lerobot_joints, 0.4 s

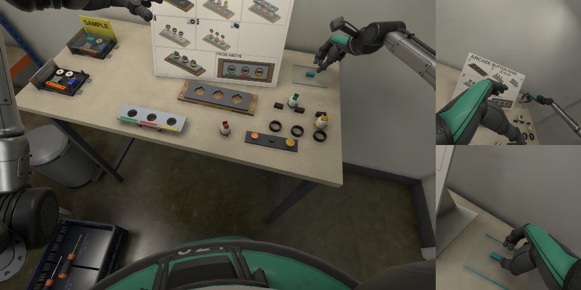R joints 55 50 -51 57 67 -42 21, 647 -436 48, 9 23 -97, 95 -30 2, 23, tips 15 28 125, 24 66 126, 7 66 125, -10 41 66, -22 39 59. L joints 37 13 -5 106 68 -80 48, 517 42 337, -20 -91 -36, -98 19 7, 96, tips 15 12 123, 21 -106 124, 4 -106 125, -13 -107 122, -28 -104 102. Torso joints 284. Base. Camera 107 -10 522, 50 -8 -86, -14 -99 1
{"right_j1.pos": 55.0, "right_j2.pos": 50.5, "right_j3.pos": -50.7, "right_j4.pos": 56.6, "right_j5.pos": 67.2, "right_j6.pos": -42.0, "right_j7.pos": 21.1, "right_grip.pos": 24, "right_thumb_x.pos": 15.0, "right_thumb_y.pos": 28.1, "right_thumb_z.pos": 124.8, "right_index_x.pos": 24.1, "right_index_y.pos": 66.0, "right_index_z.pos": 125.6, "right_middle_x.pos": 6.7, "right_middle_y.pos": 65.9, "right_middle_z.pos": 125.4, "right_ring_x.pos": -9.8, "right_ring_y.pos": 40.6, "right_ring_z.pos": 65.8, "right_little_x.pos": -21.6, "right_little_y.pos": 39.0, "right_little_z.pos": 59.4, "left_j1.pos": 37.4, "left_j2.pos": 13.4, "left_j3.pos": -4.9, "left_j4.pos": 106.4, "left_j5.pos": 68.4, "left_j6.pos": -80.3, "left_j7.pos": 47.5, "left_grip.pos": 100, "left_thumb_x.pos": 15.0, "left_thumb_y.pos": 12.0, "left_thumb_z.pos": 123.1, "left_index_x.pos": 21.1, "left_index_y.pos": -105.7, "left_index_z.pos": 124.2, "left_middle_x.pos": 4.0, "left_middle_y.pos": -106.2, "left_middle_z.pos": 125.3, "left_ring_x.pos": -12.6, "left_ring_y.pos": -106.9, "left_ring_z.pos": 121.5, "left_little_x.pos": -28.1, "left_little_y.pos": -104.4, "left_little_z.pos": 102.2, "t1.pos": 283.9, "forward.pos": 0.0, "left.pos": 0.0, "turn_left.pos": 0.0}

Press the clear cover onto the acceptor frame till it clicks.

{"right_j1.pos": 54.3, "right_j2.pos": 50.5, "right_j3.pos": -50.9, "right_j4.pos": 57.5, "right_j5.pos": 66.4, "right_j6.pos": -41.5, "right_j7.pos": 22.4, "right_grip.pos": 24, "right_thumb_x.pos": 15.2, "right_thumb_y.pos": 28.1, "right_thumb_z.pos": 124.8, "right_index_x.pos": 24.1, "right_index_y.pos": 66.0, "right_index_z.pos": 125.6, "right_middle_x.pos": 6.7, "right_middle_y.pos": 66.0, "right_middle_z.pos": 125.4, "right_ring_x.pos": -9.8, "right_ring_y.pos": 40.7, "right_ring_z.pos": 65.4, "right_little_x.pos": -20.6, "right_little_y.pos": 39.6, "right_little_z.pos": 59.6, "left_j1.pos": 37.4, "left_j2.pos": 13.4, "left_j3.pos": -4.9, "left_j4.pos": 106.4, "left_j5.pos": 68.4, "left_j6.pos": -80.3, "left_j7.pos": 47.5, "left_grip.pos": 100, "left_thumb_x.pos": 15.0, "left_thumb_y.pos": 12.0, "left_thumb_z.pos": 123.1, "left_index_x.pos": 21.1, "left_index_y.pos": -105.6, "left_index_z.pos": 124.2, "left_middle_x.pos": 4.0, "left_middle_y.pos": -106.2, "left_middle_z.pos": 125.3, "left_ring_x.pos": -12.6, "left_ring_y.pos": -106.9, "left_ring_z.pos": 121.5, "left_little_x.pos": -28.1, "left_little_y.pos": -104.4, "left_little_z.pos": 102.2, "t1.pos": 283.9, "forward.pos": -0.1, "left.pos": -0.1, "turn_left.pos": 0.0}
